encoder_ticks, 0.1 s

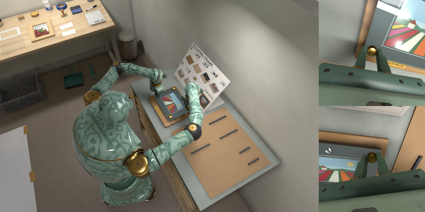R joints 108 10 -98 64 131 -104 76, 602 -54 61, -1 1 -100, 16 -99 -1, 24. L joints 93 39 -76 106 129 -124 -77, 500 168 63, 0 -1 -100, -10 -99 1, 24. Torso joints 241. Base. Camera 24 -523 1201, 32 44 -84, 79 -61 -2
3274,2166,932,2776,3544,868,2916,24,3104,2489,1188,3249,3512,636,1172,24,241,0,0,2048

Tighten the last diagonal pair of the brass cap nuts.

3310,2159,864,2774,3584,913,3243,0,3057,2479,1248,3251,3521,568,865,0,241,0,0,2048
